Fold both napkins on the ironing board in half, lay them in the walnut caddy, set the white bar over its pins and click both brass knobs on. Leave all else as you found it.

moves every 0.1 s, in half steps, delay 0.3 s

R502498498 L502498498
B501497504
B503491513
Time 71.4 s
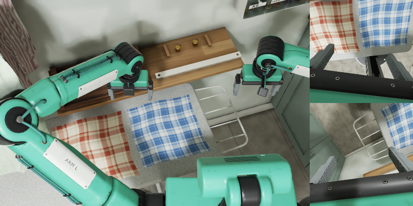C560 R579780422501600499400501500110e666738395 L480782420501600500600499499110e418699354

L502498498 B506482526
R504500499 B510472538
B513464550
B516458560
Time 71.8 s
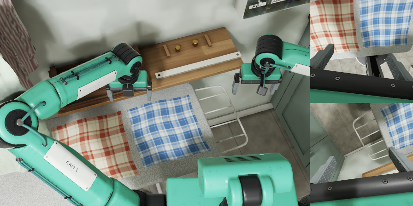C560 R577780424501600499400501497110e666738398 L479782419501600500600499502110e419699353

B518452568
B520448574
B521447577
B522446577
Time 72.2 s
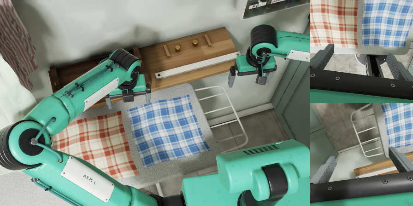C560 R574780434501600500402501482110e665738419 L478782413501600500599499517110e428699340

B521447575
B519450571
B517455565
B515460557
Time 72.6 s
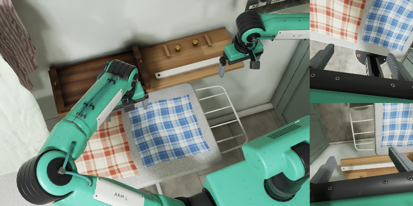C560 R566780447501600500408501460110e658738452 L477782405501600500592499539110e444699322

B512467547
B509476534
B505485521
hold
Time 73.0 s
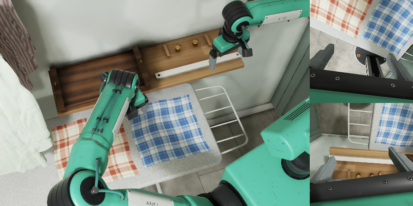C560 R558780456501600500417501444110e646738479 L477782399501600501583499555110e461699310

hold
hold
hold
hold
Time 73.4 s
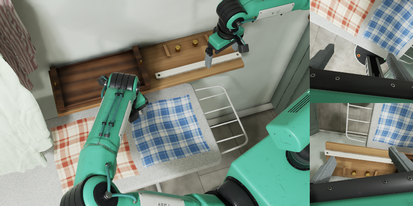C560 R555781458501600500420501440110e641738489 L478782397501600500580499559110e468699307

hold
hold
hold
L497502494502502500500
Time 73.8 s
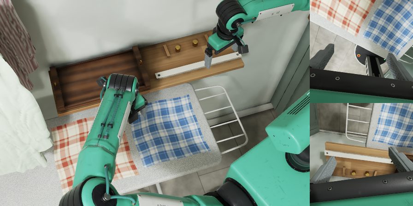C560 R555780458501600500420501440110e641738488 L477782396501600501581499559110e468699307

R499504496498506500500 L469524482510512503500e460556461
R497508494496510501500 L441548466521522505497e440596422
R493510491496512501500 L427562458527526504500
R493508491496512503497 L432564459527526506500
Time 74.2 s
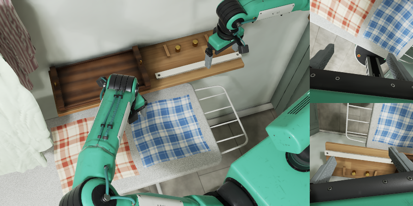C560 R555780458501600500420501440110e641738488 L476783396500600502582499558110e467699306

R497510494496512503500 L445564467528524510500
R499510496496512503496 L458560476530522512497
R497510496496512503500 L469558484530522514500
R497510494496512501500 L474554490531520516500
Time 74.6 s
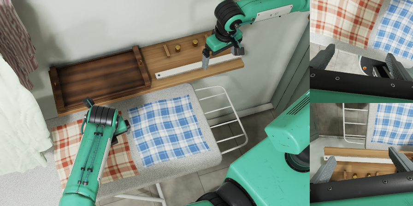C560 R553783456500600497415498448107e641739489 L461796388499598521591493541107e457721287

R497512494496512501500 L484550498531518516500
R497512494496512503500 L491544505533516516497
R499510494496512503500 L500536512533514518500
R499510494496512501497 L505528520533514518500
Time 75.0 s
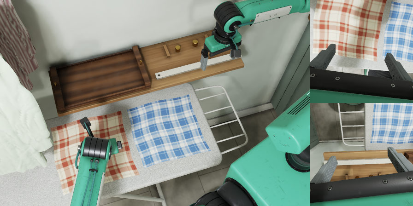C560 R552785455499600494410496456106e640741489 L454809385494590543597495525104e455746270

R499510494496514501500 L510520527533514518500e519568479
R499512494496514503500 L513514535533512518496e512538488
R501512494496512503500 L518506540533512518500e504516497
R501512494496512503500 L522496543533512518500e495500509
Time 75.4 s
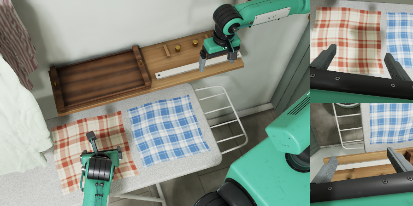C560 R551788454497600492407494464103e640742490 L453816388489576564599502514101e459774261

R499510494496512501500 L527488545533512518500e492506515
R499510494496512501496 L529480548533512516497e500556514
R499512492496512503500 L534474554535514515500e509602521
R501512492498512502500 L536468555535514517500e514616530
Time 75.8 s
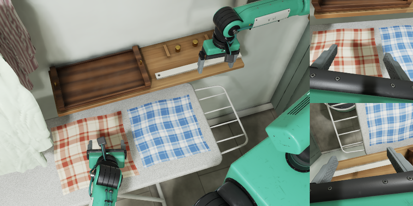C560 R551791453495599489404492474103e641743490 L456818397487558581599513507097e460779259

R501512492498512502500 L540462555533512518500e516610538
R501510492496512503497 L544456556533514518496
R503512492496512501500 L546452554533514518500
R503512492496512501500 L548450552533514518500
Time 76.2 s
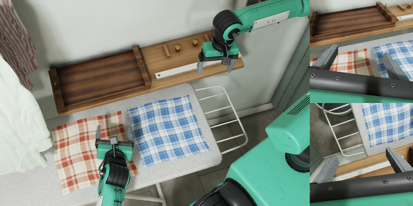C560 R550793451493599488402491482099e641745490 L463813408490535593597524502094e462796264

R501512492496512503500 L551446547533516518500
R503512492496514503497 L555444545533516518497
R503514492496514503500 L557444542531516518500
R503514492496512503500 L558446538531518518500
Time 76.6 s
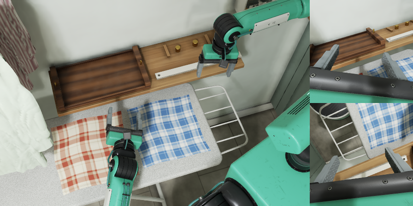C560 R549796450491599486401490491096e641746490 L472803420497511599593536499090e464815274

R503514492496512501500 L559446534529518518500
R503512490496512501496 L561446530529518518496
R503512490498512502500 L562448523529520518500
R505514489498512502500e506502501 L563454519527520520500
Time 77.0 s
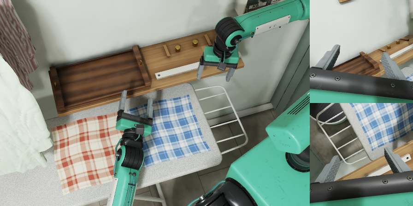C560 R550799448488598484401488501093e642748491 L484792429509489599587549498087e465824286

R504514487496512503500 L564458513525520521500
R505514489496512503496 L564460509525520523497
R503516490498512502500 L564466507525520523500
R503516490498512502500 L563470503523522523500
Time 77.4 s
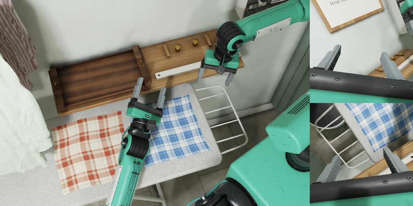C560 R550803446486598484401487511089e643749491 L496781435525472592579561497083e462825297

R505514489496514503500 L560476497521522523500
R505514489496514503496 L558482494522522525497
R505516489498512502500 L557488492522522525500
R505514489498510502500 L549492489518520526500
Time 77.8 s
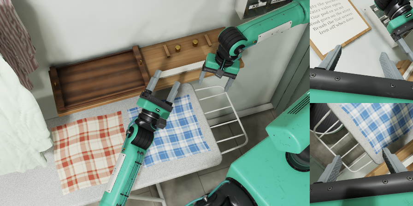C560 R550806444482597483403486520085e644750491 L510774436544461581568574498080e456820306

R503508493498508500500 L529498492510512517500
R501502496 L511498494
L504498497
hold
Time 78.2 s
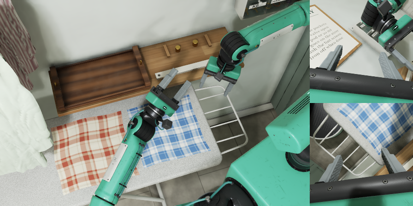C560 R551809442480596483405485528081e645752492 L520772435562460568553585501077e451812313

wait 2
R504498497 L504496497
hold
L504496497
hold
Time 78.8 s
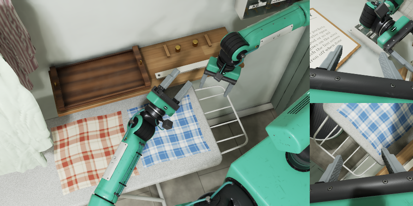C560 R551810442480596483406485529081e645752492 L521772435563460567553585501077e451811314

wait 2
R501506496498504502497 L521502493508510511500
R503512492498510502496 L538506486516518524497
R503516490498512502500 L544512482516522528500
R501514492498512502500 L540516480514522530497
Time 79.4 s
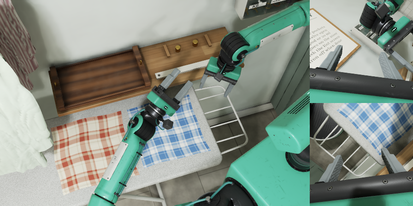C560 R551809442480596483406485529081e645752492 L521772435563460567553585501077e450811314

R501514490496514503500 L535520477514522530500
R501514490496514503496 L531526475514520530500
R499516490498512500500 L529530476514520530500
R497516492498512500500e494500501 L525532474512522531497
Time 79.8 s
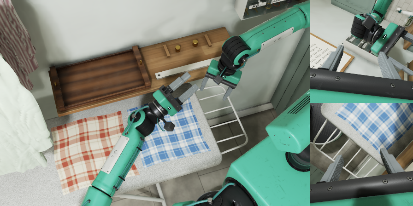C560 R551813440477596483408484537077e646754492 L529774432578467553536593505073e447803319

R497514492496512501500e496502501 L519538475512522531500
R497512492496512503496 L514540474511520533500
R497514492498512502500 L510542474511520533500
R497514492498514502500 L507546475511520533497
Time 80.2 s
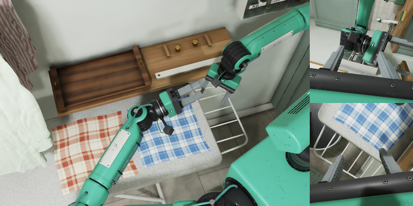C560 R550816439475595484412485546073e645755492 L535781427591481537516598511070e445796323

R493514493498514500500 L502548473511522533500e495468519
R493514493496512501497 L500548474509522533500
R491512495496512501500 L494548475509520533500
R493512495496512503500 L491550477508520531500
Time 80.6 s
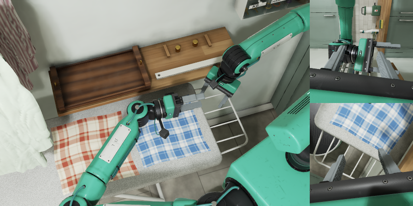C560 R549819437472595484417485554069e644757492 L537790422597501523495598518067e443791325

R491512495498512502500 L489550477509520533500
R493512495498512500500 L486550476509522533497
R491512495496512501500 L481550479507522533500
R491512495496512501496 L477550479507520533500
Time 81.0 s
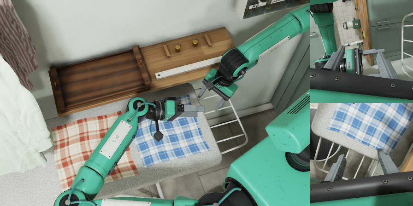C560 R547822436470594484423486562066e642759492 L536801417597522509476593527067e442785328

R491512495496514501500 L475548481509520533500
R491510495496514503500 L473546482507522531500e499474518
R489510495498512502500 L469544484507522531500
R489510495498512500500 L466544487507522533497
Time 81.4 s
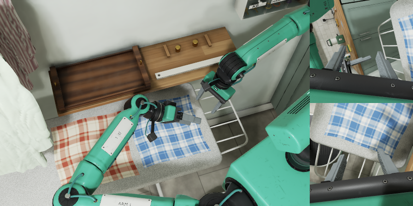C560 R545825436468594485429487569062e640761493 L532812412589545496460584537064e442781331

R489510495496512501500 L464542489507522533500
R489510495496512501497 L462538489507522533500
R490510497496512501500 L460536492507522533500
R490510497496512501500 L461534493507522531500
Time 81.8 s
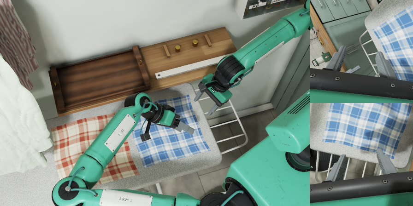C560 R542828435466593486436488576062e638763493 L525822409575565486448570549061e442776334

R492510497496512501500 L459530498507522531500
R492510497496512503500 L458528500507522531497
R490510497496512503500 L456524502507522531500
R489510495496512501497 L456520506507524531500
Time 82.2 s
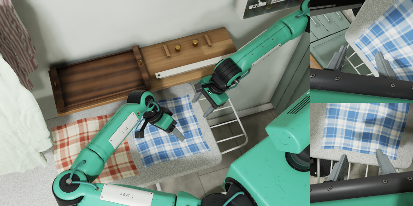C560 R540830435465593486443491582059e636765493 L517830407555581479442555561061e443772338

R489508495496512501500 L457518508507524531500
R490508497496512501500e488504500 L457516510507524531500e506478529
R490510497496512501500 L460512514507524531500e508472531
R490510497496512501500 L462508516508524531497e510478531
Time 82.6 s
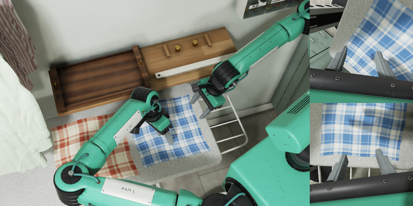C560 R537833434463592487451493587056e634768492 L507836408532592476443539572058e443769343

R492510497496512501500 L462504520508524531500
R492508497496512501500 L463502521508524529500
R490506497496512501500 L465498525506524529500
R490510497496514501497 L469496527506524529500
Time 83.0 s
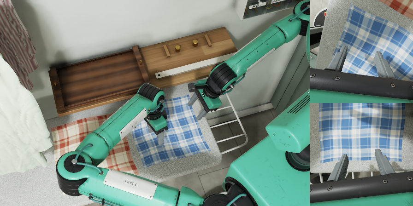C560 R535835434462591487459495591056e631769492 L498839411506597478450522584056e445764348

R492510499496514501500 L472492532508526531500
R492508499496512501500 L476492530508524527500
R495504497 L486494518505514518500
L495496505503506508500
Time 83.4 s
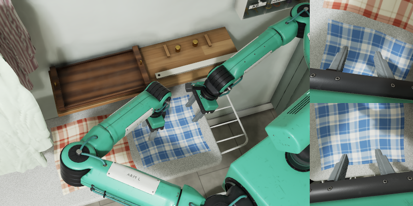C560 R532837434460591488468498595053e629772492 L491840417481597484462508592055e447760354

hold
L502498498
hold
hold
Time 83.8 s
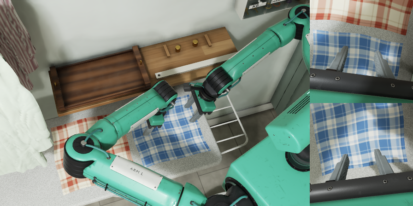C560 R531839434460591488473500596053e628774492 L487839421467594491473500596055e449758358

R502518498 L502516498
R501550494 L499550494
R499572492 L497572492500498498500
R499572492 L497572492
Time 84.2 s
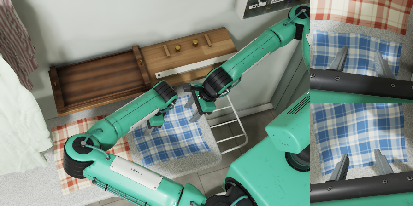C560 R531839434459591489473500596053e628774492 L487839421467594491473500596055e449758358

R501558492 L499556494500500500500
R503538493 L501538496
R503522495 L502522498
L502518498500500498497
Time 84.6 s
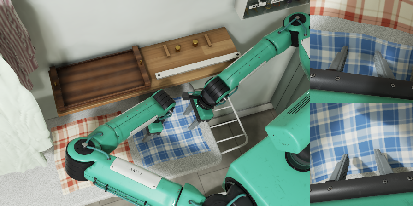C560 R531853432460591488472500596053e627782491 L486853420468594490472500596055e449765359

R502514498500500498500 L502512498500500498496
R502510498 L502508498500500498509
R502508498 L500506498
R502506498 L499504496
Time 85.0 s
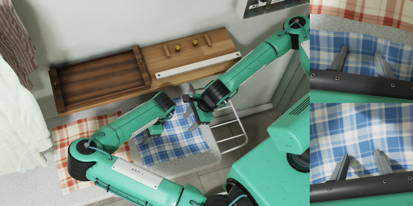C560 R531855432458590488473500596052e627785490 L487855420467594490472500596052e449767360

R502504498
L500502498
hold
hold
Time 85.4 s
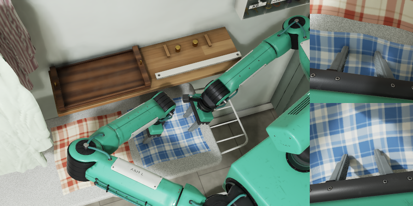C560 R531855432459590488473500596052e627785490 L487855420467594490472500596053e449767359

R504502497500500500495 L500502498500500500495
hold
R502504500500500500495 L502504498500500500495
hold
R502504500500500498495 L500504498500500500495
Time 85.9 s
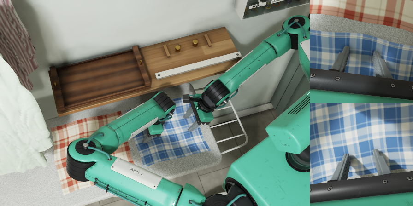C560 R531855432459590488473500596048e627785490 L486855420467594490473500596049e449767359

L500502498
R502506500500500498495 L500504498500500500495
hold
R502504498500500500495 L500504498500500500495
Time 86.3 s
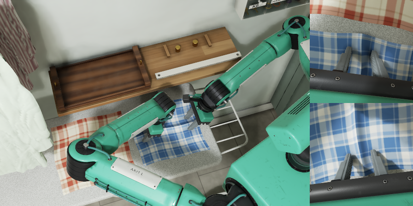C560 R531855431459590488473500596039e627785490 L487855420467594490473500596040e449767359

hold
R502506500500500498495 L500502498500500498495
hold
R502504500500500498495 L500504498500498500495
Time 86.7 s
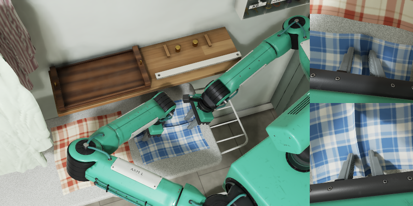C560 R531855432458590488473500596029e627785490 L487855420467594490473500596031e449767359

hold
R502504498500500500495 L500504498500500500495
R502506498
R502506498500500498495 L500504498500500500495
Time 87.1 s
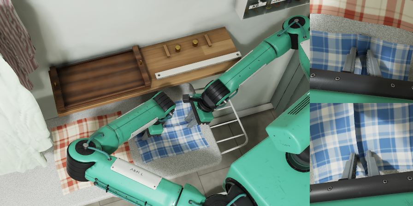C560 R531855432459590488473500596020e627785490 L487855420467594490472500596022e449767359

R502504498
R502504500500500500497 L500502498500500500496
R502504500500500500500 L500504498
R502506500500500498497 L500504500500500500497
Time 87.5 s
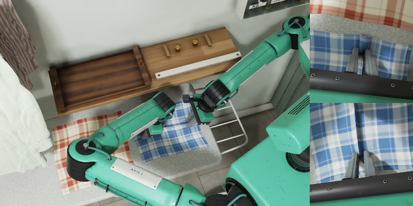C560 R531855431459590488473500596011e627786490 L487855420467594490472500596013e449767359

hold
R500504500500500500497 L500504498
hold
L500504498502500500497
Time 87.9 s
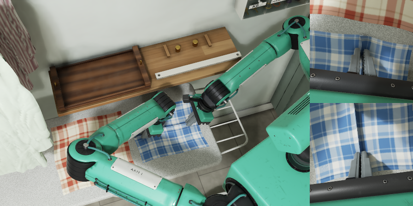C560 R531855432459590488472500596002e627786490 L487854420467594490473501596007e449767359

R502504500500500498504 L500504498502500500504
L500504500500500500504
L500504498500500500504
hold
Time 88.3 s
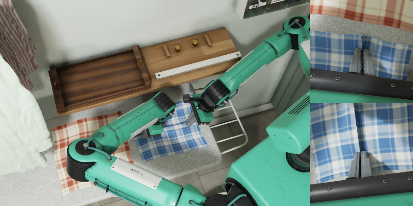C560 R531855432459590488472500596002e628786490 L487854420467594491473500596005e449767359

hold
hold
R495470519506502501500 L496472517504498501500
R489436538510502503500 L491440536508498503500
R487414548514500502500 L488422546515500504504
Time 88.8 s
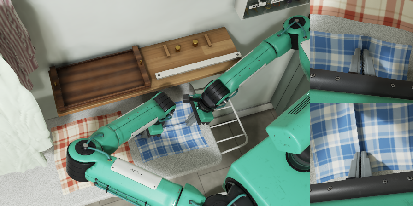C560 R531855432459590488472500596002e628786490 L487854420467594491473500596005e449767359

R487416550517500504500e505438507 L489420550519500505500
R484418555523500507500e501438504 L486420555523500507500
R482424559527500508500e505446503 L484424561527500508500
R484432559531500508500e502454502 L484432559531500508500
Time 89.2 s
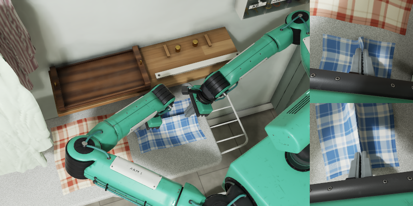C560 R529845439458591494473494596002e628778491 L485845426466594496472494596002e449762359

R489446548534500509500e496464499 L489446548532502510500
R497486510529500508500 L497484510529502508500
R507524475523500507500 L508522475525500507500
R512546454517502506500 L514546454517500504500
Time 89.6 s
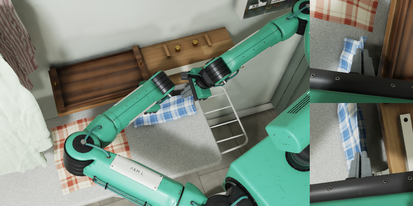C560 R525829451453588511474474593002e629766492 L481829439461591513473475593002e450755358

R515552449510502503500 L515552449508500503500
R515552451506500501500 L515550451504500501500e492526483
R518550453 L515550451e494524487
R515546451 L517546451
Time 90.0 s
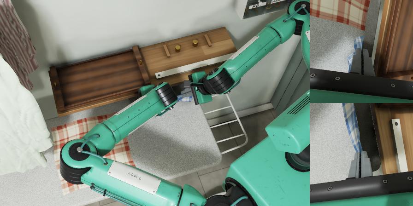C560 R526831449449582526476457587002e625768491 L482831436457585529475457587002e447758353

R515544451 L515542451
R514540454 L514538456
R514536456498500498500e476532489 L514536458
R514534460e478530489 L514534458
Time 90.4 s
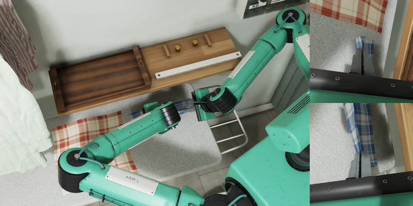C560 R528841439448581528476455586002e618777490 L485842426456584531475455586002e445764349

R513532464498500500520e480526489 L513530462498500500520
R509520477e489516493 L509518477
Re497508496
hold
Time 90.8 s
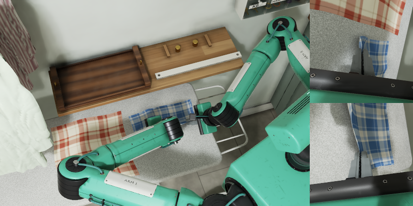C560 R531850430449581527476456586002e613785487 L487850417456584531475456586002e444769346

R502498500
hold
hold
R508476483493498497500 L508476483493500497500
